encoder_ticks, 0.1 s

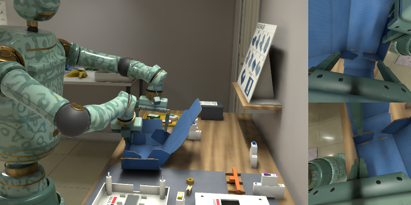R joints 76 25 -87 102 96 -69 2, 435 33 46, -4 50 -86, 100 3 -3, 4. L joints 84 25 -80 88 118 -116 11, 514 105 86, -9 0 -100, -100 -2 9, 110. Torso joints 269. Base. Camera 679 -1213 533, -11 96 -25, 99 12 1
2913,2329,1062,3213,3137,1259,2075,4,3007,2329,1134,3045,3393,733,2176,110,269,0,0,2048

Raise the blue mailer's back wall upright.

2913,2327,1060,3208,3128,1261,2083,5,3002,2340,1121,3079,3413,734,2202,110,269,0,0,2048
